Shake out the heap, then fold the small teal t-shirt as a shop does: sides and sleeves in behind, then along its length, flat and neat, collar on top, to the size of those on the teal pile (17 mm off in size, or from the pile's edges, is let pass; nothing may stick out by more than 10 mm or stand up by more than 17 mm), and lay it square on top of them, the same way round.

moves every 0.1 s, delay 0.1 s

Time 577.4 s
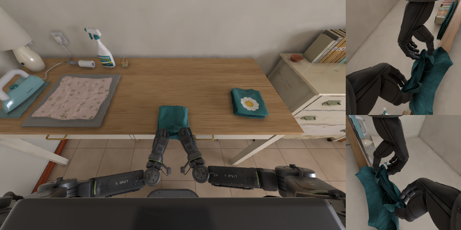C554 R514642320495549587454421541023t513521604i518557605m504557605r489557602l477559592e596609260 L489643319494549587459578453022t513478605i517443605m503444605r490443602l477442592e411616252 E500554

R501501482 L499500485
R501500484e503503488 L499500485e498502487
R501500485e502503486 L499500487e499502485
R501500488e502503486 L499500489e500502485
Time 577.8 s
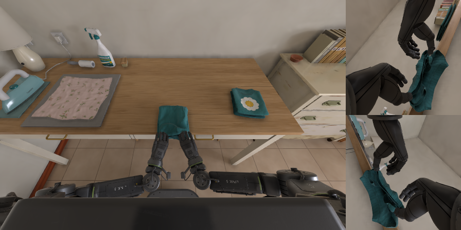C554 R514643315495549587454421541023t513521604i518557605m504557605r489557602l477559592e597610258 L489643314494549587459578453022t513478605i517443605m503444605r490443602l477442592e411616248 E500554

R501500492e502502490 Le500501490
hold
L500500498
hold
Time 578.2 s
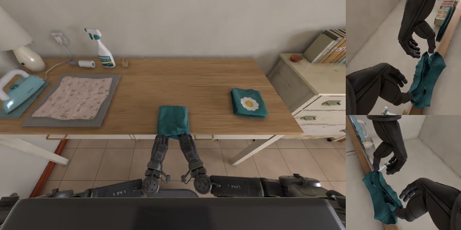C554 R514643312495549587454421541023t513521604i518557605m504557605r489557602l477559592e597611254 L488643312494549587459578453022t513478605i517443605m503444605r490443602l477442592e411617245 E500554

hold
hold
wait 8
R500500499500499501500t500499500i500501500m500501500r500502500l500501500
Rt500494500i500507500m500507500r500507500l500507500 L500500499501501499500t500506500i500494500m500494500r500494500l500494500
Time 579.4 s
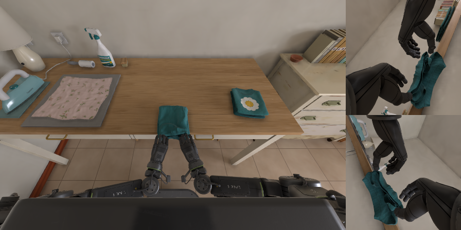C554 R514643312495549587454421541023t513521604i518557605m504557605r489557602l477559592e597611254 L488643312494549587459578453022t513478605i517443605m503444605r490443602l477442592e411617244 E500554

R500500498501499502500t500488500i500512500m500512500r500511500l501511500 L499500499501501497500t500511500i500489500m500488500r500490500l501490500
R501499498501500503500t500484500i500516500m500515500r500512500l500515499 L499500499501501496500t500516500i500485500m500485500r500485500l500484500
R501500498501500504500t500482500i500517500m500517500r500515500l500515497 L498499499501501496500t500517500i500483500m500483500r500486500l500485498
R501499499501500505500t500482500i500517500m500517500r500517500l500514495 L498499499501502496500t500518500i500483500m500483500r500483500l500486496
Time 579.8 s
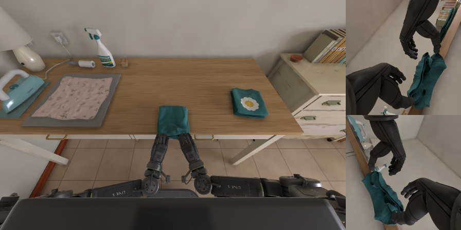C554 R514643312493548587455420540046t513511604i518569606m504569605r489568602l477571592e597611254 L488643312496549587461580454043t513488605i518433605m503432605r490433603l477430592e410617244 E500554

R501500499501499505500t500485499m500515500r500516500l500512495 L498500498502502496500t500517498i500484498m500483499r500482499l500489495
R501500499501499505500i500508498 L498501498502502495500m500489500l500491496
R502500499501499505500t500496499r500506499 L498501498502502495500i500495499
R502500499501499505500 L499500499502502494500r500498500
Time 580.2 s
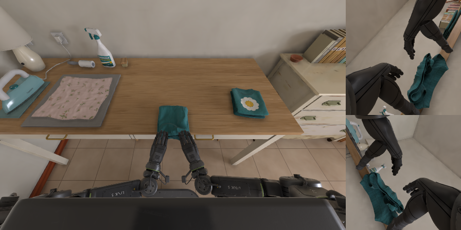C554 R515643312489547588460417539081t513490604i518586605m503589606r489588603l477588586e597611254 L488643311501547588464583456081t513509603i518412604m503411605r490411602l477414587e410616244 E500554

R502500499501499506500 L499500499502502494500
R501501499501499506500 L498501499502502493500
R501501499501499507500e499502495 L498501498502503493500
R501501499501499507500 L498501498503503493500
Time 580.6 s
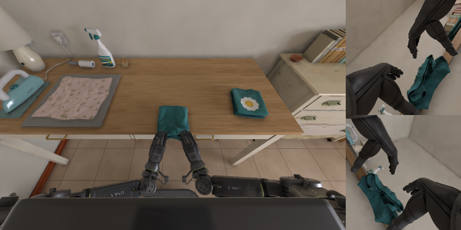C554 R515643312486545588464415538081t513490603i518586605m503589606r489590602l477588586e597611254 L488644311506545589469585459081t513511603i518411604m503410606r490410602l477412586e409616245 E500554

R502501498501499507500e499504491 L498501498503503493500
R502502498501499507500 L498502499503503493500
R502501499501499508500 L498502499503503492500
R501502499501499508500 L498502499503503492500
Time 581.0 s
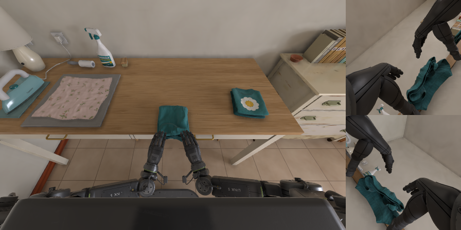C554 R516644312481543588471412537081t513489603i518586605m503589606r489590602l477588586e597611251 L487644311513542590474589462081t513511603i518411604m503410606r490410602l477412586e408616245 E500554

R501502499501499508500e497503495 L498502499503503492500e502501498
R501502499502499508500 L499502499502503492500
R502502499502499508500e496504492 L499503499502503491500e503503494
R501502499502499508500 L499503499503503491500
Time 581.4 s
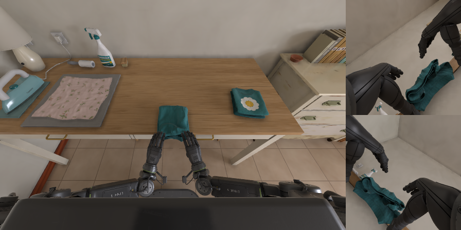C554 R516645312476540588479409536081t513489603i518586605m503589606r489590602l477588586e596612250 L487645311519537591481592466081t513511603i518411604m503410606r490410602l477412586e409616245 E500554

R501503499501499508500e495505491 L498504499503503491500e505504494
R501503499501499509500 L498503499503503492500e505503495
R501503499501498509500e495505492 L498503499503503492500
R501503499502498509500 L499503499503503492500e506504496
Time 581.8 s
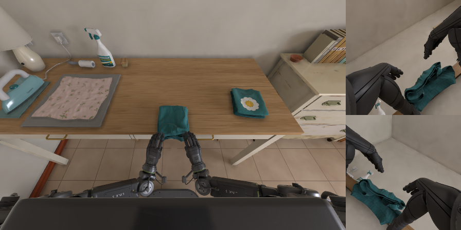C554 R516645312471536589487407534081t513489603i518586605m503589606r489590602l477588586e595614248 L487646311526532591490595469081t513511603i518411604m503410606r490410602l477412586e410617244 E500554

R501504499502499508500e494506492 L499503499503503492500
R501503499502499507500e493506493 L499504499504503493500e508505495
R501504499502499507500 L499504499505502494500e509505495
R500505499504500505500e491506494 L500505499506501496500e512506495
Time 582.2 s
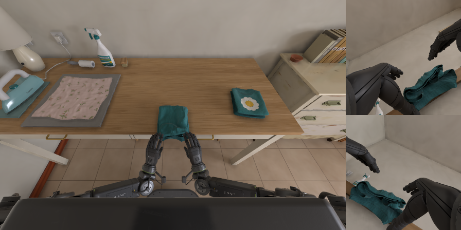C554 R516647312466531589497405532081t513489603i518586605m503589606r489590602l477588586e593616246 L486647311533525591498596474081t513511603i518411604m503410606r490410602l477412586e412618243 E500554

R500506500506501503500e488507495 L500506500507500498500e514507497
R500508501507501501500e486508494 L500507500508499500500e515507498
R500508501507501500500e486508496 L500507500509499500500e515507499
R500509502507501499500e486507497 L500506500508499501500e515507499
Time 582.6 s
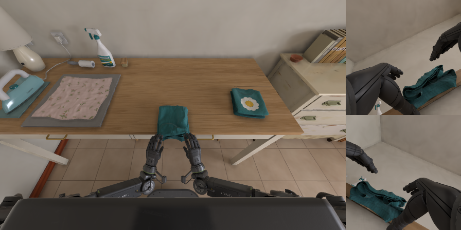C554 R516649312465523591501403525081t513489603i518586605m503589606r489590602l477588586e589618244 L486649311533517593501598482081t513511603i518411604m503410606r490410602l477412586e416620242 E500554

R499508502507501499500e486507498 L501506500508499500500e515506499
R500506502507501500500e486506498 L500505501508499500500e515506498
R499504503506501500500e488505498 L500504501507499500500e515506497
R500502505e491504499 L500502502506499500500e514505496
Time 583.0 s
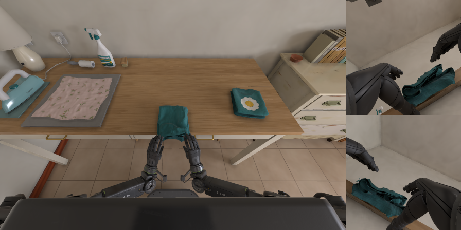C554 R516651313466516593500402517081t513489603i518586605m503589606r489590602l477588586e584620243 L486650312532508594501600491081t513511603i518411604m503410606r490410602l477412586e421622241 E500554

R500500508e493503499 L500501503505500500500e513504495
R500499510e495502499 L500500506504500500500e511503498
R500498512e495502500 L500499510503500500500e509503502
R500498513 L500498514503500500500e509502506
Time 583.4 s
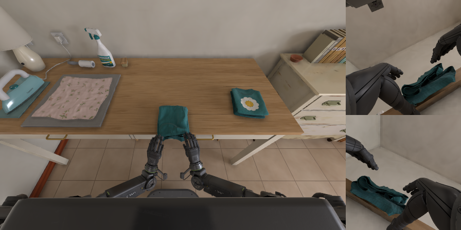C554 R516651316467514593500401515081t513489603i518586605m503589606r489590602l477588586e581622243 L486651313532502595501600497081t513511603i518411604m503410606r490410602l477412586e426624240 E500554

R500498514 L500498515e508502507
R500498514 L500498515502500500500e508501508
R500497513 L500498513502500500500
L500498509
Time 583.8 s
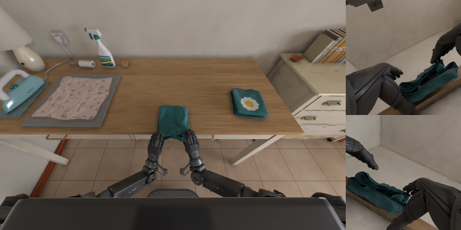C554 R516651321467514593500401515081t513489603i518586605m503589606r489590602l477588586e580622244 L487650318532500595501600500081t513511603i518411604m503410606r490410602l477412586e429625242 E500554

hold
L500499501
hold
hold
hold
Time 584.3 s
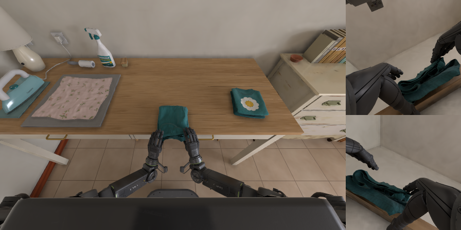C554 R516650322467514593500401515081t513489603i518586605m503589606r489590602l477588586e580622246 L487650320532499595501600501081t513511603i518411604m503410606r490410602l477412586e430625244 E500554

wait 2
R499500500501500500500t500502501i500499500m500498500r500496500l500498501 Lt500492502i500503501m500503500r500503500l500502501
Rt500508501i500494500m500492500r500491500l500494503 L500499500t500487501i500508501m500509499r500509500l500506503
R499499500t500512501i500491499m500489499r500487500l500492504 L500499501499500501500t500484501i500511501m500511500r500512500l500508504
R500499500501500500500t500511501i500493499m500489500r500487500 Lt500488500i500512500m500512500r500512500
R500498500502500500500i500492499m500488500r500487500l500494503 L500499501t500489500i500511500m500512500r500512500l500507503
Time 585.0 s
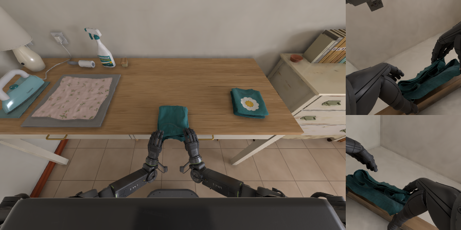C554 R516651322467514593500401514072t513496604i518578606m503582605r489581602l477582589e579622246 L487650321532499595501600501067t513498605i517419606m503418605r490419602l477418588e430625244 E500554

R500498500t500504499i500488500m500488500r500487500l500492502 L500499501499499500500t500488500i500511500m500512500r500512500l500510502
Rt500504498i500488500m500488500r500489500l500490501 Lt500495500i500512500m500512500r500512500l500514502
R500498500501500500500t500507499i500495500m500495500r500495500l500488500 L500499500499500500500t500496500i500507500m500505500r500505500l500512500
R500498499t500510500i500495500m500495500r500497500l500492499 L500499500499500500500t500497500i500505500m500505500r500505500l500505500
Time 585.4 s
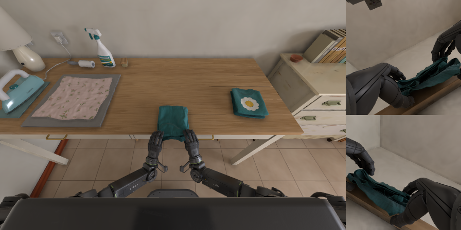C554 R516650323467512594500401513051t513504605i518567605m504568605r489566602l477574592e579622246 L487650321532500595500600500042t513486605i517432605m503432605r490432602l477428592e429625244 E500554

R500497499t500503500i500499500m500499500r500497500l500498500 L500498499i500503500l500503500
R500497499501500500500t501513499i500491499m500494499r500494500l500495500 Lt500496499i500504499r500505500l500503500
R500497499t502526493i500484496m500490497r500494500l500492500 L500497499t501482496i500511498m500506499r500507500l500507500
R500496499t503535488i499479494m500487497r500494500l500492500 L500497499t502474491i500515496m500508497
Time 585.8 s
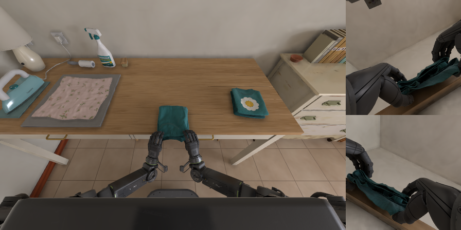C554 R516649323467511594500401512035t513514605i518560605m504562605r489560602l477564592e579622246 L487649321532502595500600498031t513483604i517440605m503438605r490439602l477437592e429625244 E500554

R500496499t502522492i499486496m500490498r500493500l500492500 L500496500t501483495i500510498m500506498r500505500l500505500
R500496499t500505499i500492499m500494500r500493500l500493500 L500496499t500497500i500503500m500503500r500505500l500505500
R500496499t500500501i500493500m500497501r500493500l500493500 L500496499t500504502i500501500
R500495499t499499501i500494500m500497501r500494500l500494500 L500496499t500505502i500501500r500504500l500504500
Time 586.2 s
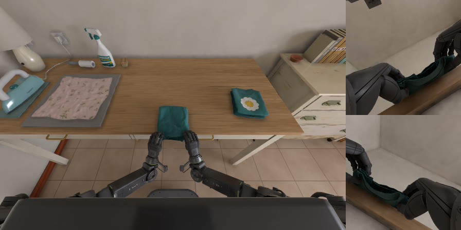C554 R516648323467511594500401512005t514532601i517550604m503551603r489551602l477553592e580622246 L487649321532502595500600498006t514466601i518449604m503445604r490447602l477445592e428624243 E500554

R500495499t499499501r500495500l500495500 L500496499t500505502r500503500l500503500
R500496499t499499501m500497500r500495500l501496500 L500496500t499504502i500499501m500500501
R500496499t499499500l501497500 L500496499t499504501
R500496499t499499500i501497500 L500496499r500501500l500501500
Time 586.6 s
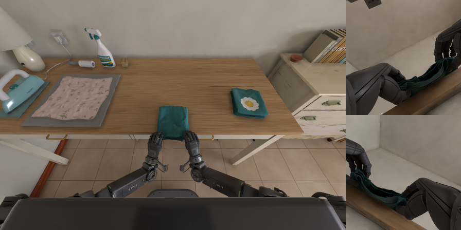C554 R516647323467511594500401512008t513528603i517547605m503548605r489545602l477546592e581621246 L487647321532502595500600498012t513472603i518449604m503446604r490451602l476449592e427624243 E500554

R500496499i501498500m500499500r501498500l500498500 L500496499m500501500r500502500l500502500
R500497499t500500501
hold
Rr500499499
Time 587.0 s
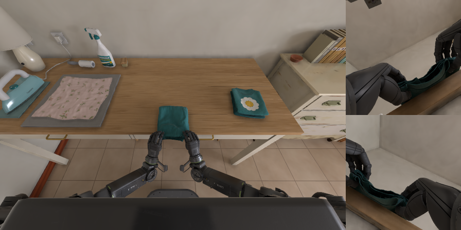C554 R516646322467511594500401512009t513525604i518546605m503547605r490542603l477543592e582621246 L487646321532502595500600498014t513474604i518448605m503447605r490452602l476451592e427624243 E500554

Rr500498499l500499500 Lt500501500
Rm500499501
Rl500499500
Ri500498500r500499500
Rt500502500m500498500r500499500l500499500
Rt500510497i499493498m500496498 Lt501492498i500504499m500502499
Rt502523492i498487495m500493497r500498500l500498500 Lt502480494i499510497m500505498
Rt504533484i498481491m501490495 Lt504471487i499516494m500508497
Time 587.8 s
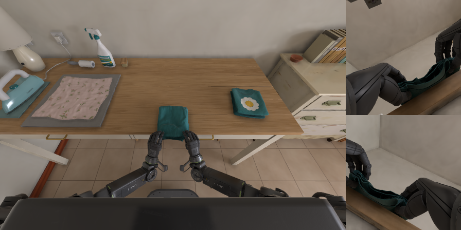C554 R516646322467511594500401512007t513526605i518545606m503545605r490540602l477541592e582621246 L487646321532502595500600498013t513474603i518449605m503447605r490453602l476451592e427624243 E500554

Rt505535482i499480490m501490495 Lt503473486i499515493m500508497
Rt505535481i499479490 Li500516493r500501500l500501500
Ri498478490m500490495 Lt504474486i501517493m501507498r500502500l500502500
Rt504535481m500489495 Lt504474485i499518492m501508497r500503500l500503500
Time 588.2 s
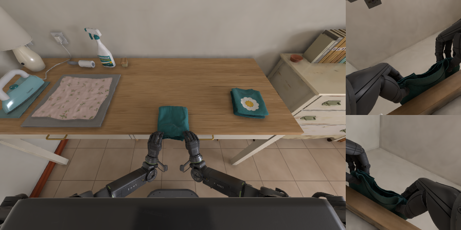C554 R516646322467511594500401512003t513528604i518545606m504544605r489539602l477540592e582621246 L487646321532501595500600498002t514466602i517451604m503451604r490453602l476451592e427624243 E500554

Rt504536481i497478489 Lt502473485i494517493m501509497
Rt504537480m498488494 Lm500510496r500503500l500502500
Ri497478488 Li496519492m500510496
Lt505473484i503521491m501510496l500502500
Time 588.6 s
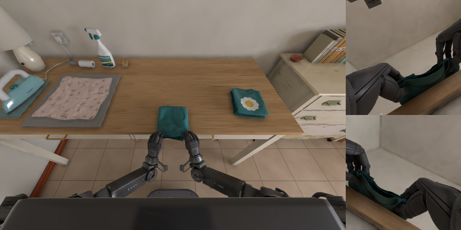C554 R516646322467511594500401512003t513527604i518543606m505543606r489539602l477540592e582621246 L487646321532501595500600498001t512465602i514451605m503451605r490456603l476454592e427624243 E500554

Rt505538480m502488494 Lm501510496
Ri497477488 Lt505472484r500502499
hold
Li500521490m501510495
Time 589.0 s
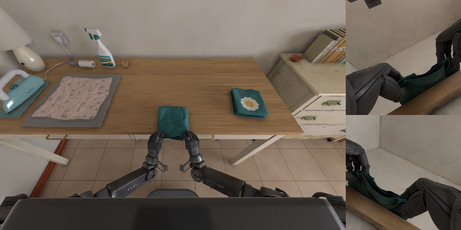C554 R516646322467511594500401512003t513528605i518544606m503543606r489539602l477540592e582621246 L487646321532501595500600498001t513465602i516451605m503452605r489457603l476456592e427624243 E500554

Rt505538479m501487493 Li500522490l501501500
R500499499 L499499499499500500500
R500496499499500499500 L499496499498500500500m501511495
R500492500498500499500 L499493500497500500500
R500488500497500500500 L500489500496500500500t504471483
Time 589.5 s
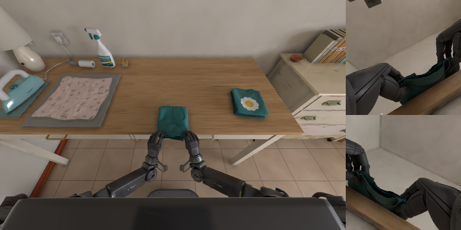C554 R516646322467511594500401512003t513528605i518544606m505543606r489539602l477540592e582621246 L487646321532502595500600497001t514465602i517451606m503452605r489458602l477457592e426624242 E500554

R501486500497500500500 L500487501495500500500r500501500
R501485500496500500500 L499485501494500500500
R501484501495500500500 L499484501493500500500
R501483501494500500500 L499483501493500500500
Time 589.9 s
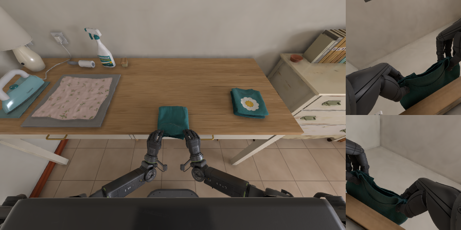C554 R516642323467514593500401515003t513528605i518544606m505543606r489539602l477540592e585620244 L486643322532507595500600493001t514465603i517451606m502452605r489458602l477457592e422623240 E500554

R500482502494500500500 L500482501492500500500
R500483502494500500500 L500483502492500500500
R500484502494500500500 L500483502492500500500
R500485503493500500500 L499484503492500500500
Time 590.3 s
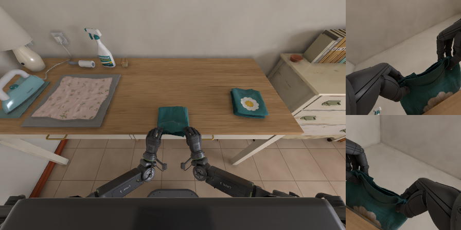C554 R516636324467521592500403522003t513528605i518543606m505543606r489539602l477540592e589618243 L486637323532517593500598483001t514465603i517451606m502452605r489458602l477457592e418621237 E500554

R500486503494500500500 L499484503493500500500e495498489
R500487503494500500500 L499486503493500500500
R500489502495500500500 L500488502494500500500i499522490
R500491502496500500500 L500489502495500500500
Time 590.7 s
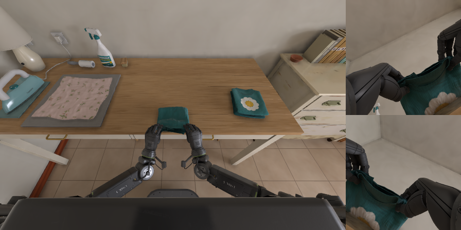C554 R516632325467528590500404529003t513527605i518543606m505543606r489539602l477540592e591617242 L486633324531524592500597475001t514465603i517451606m502452605r489458602l477457592e416621234 E500554

R500493501496500500500 L500491501496501500500
Lr500501500l500501500
hold
hold
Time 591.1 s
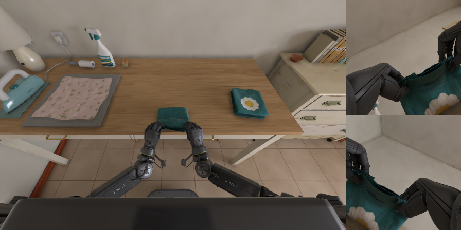C554 R516630326467533589500406534003t513527605i518543606m505543606r489539602l477540592e592617241 L486630325532530590499595469001t514465603i517452606m502453605r489459602l477457592e416620232 E500554

hold
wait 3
R500496501499500500500 L500497501498499500500
R500493502498500500500 L500494502497499500500
R500491503496500500500 L500491503495500499500
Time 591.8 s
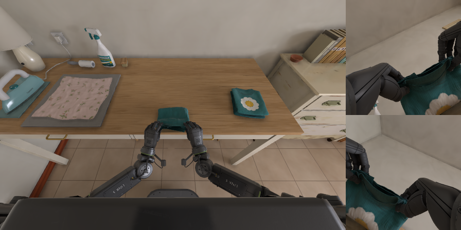C554 R517629326467533589500406535003t513527605i518543606m505543606r489539602l477540592e592617241 L486630325532530590499595468001t514465603i517452606m502453605r489459602l477458592e416620232 E500554

R500489504495500500500e501500495 L499490504495500499500
R500488505494500500500 L499489504494500499500
R500487505494500500500 L499488505494499500500
R500486505494500500500 L499486505493500500500
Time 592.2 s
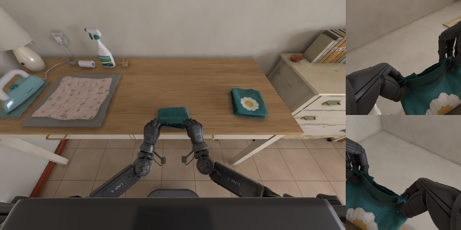C554 R517626328467538586500409541003t513527605i518543606m505543606r489539602l477540592e593616240 L486626327532536588500592462001t514465603i517452606m502453605r489459602l477458592e416621231 E500554

R500485506494500500500 L499485506493500500500
R500483506493500500500 L499485506493500500500
R499482507492500500500 L499484507493499500500
R499482507492500500500 L499483507492499500500e515505494
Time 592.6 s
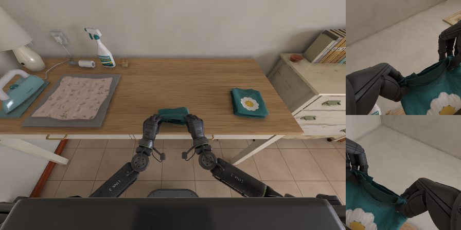C554 R517622330467544584500411547003t513527605i518543606m505542606r489539602l477540592e593616240 L486623329532543585500589455001t514465603i517452606m502453605r489459602l477458592e419621228 E500554

R499481507492500500500 L499481507491500499500e511504499
R499480508491500500500 L499480508491500499500e500501510
R499480508491500500500 L499480509491500499500
R499480509490500499500 L499480509490500500500
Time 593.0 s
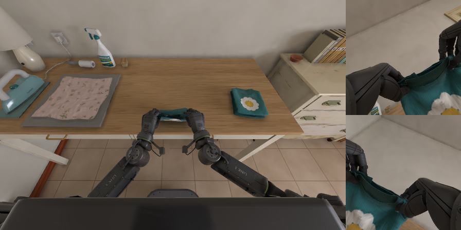C554 R516615333467553578500417556003t513527605i518543606m505542606r489539602l477540592e593616243 L485616332532551580501584446001t514465603i517452606m502453605r489459602l477458592e422623228 E500554

R499480508490500499500 L499480510490501500500
R498479508490499500500 L499480509489501500500
R498480507490499500500 L499480509489500500500
R499480507490500500500 L500480508489500500500
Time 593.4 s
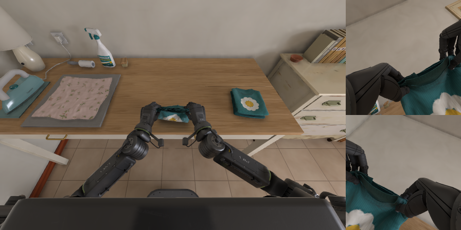C554 R516609336467562572499424565003t513527605i518543606m505542606r489539602l477540592e595614250 L485610335532560573501577436001t514465603i517452606m502453605r489459602l477458592e417621238 E500554

R500481506490500500500 L499481507489500500500
R500482506490500500500 L499481506490500500500
R499483505490500500500 L499482506490500500500
R499484505490500500500 L500483506490500500500
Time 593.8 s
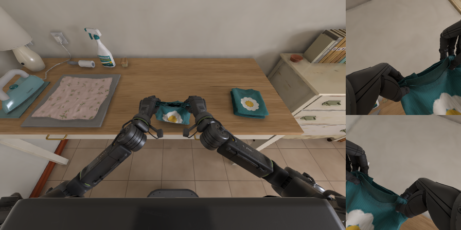C554 R516604338467569565500431573003t513527605i518543606m505542606r489539602l477540592e595611258 L485605337532568566502569428001t514465603i517452606m502453605r489459602l477458592e414618249 E500554

R499484504490500500500 L500483505490501500500
R500485504490500500500 L500484504490500500500t504470482
R500485503490500499500 L499484503490500500500
R500485502490500499500 L499484502490500500500e502490527
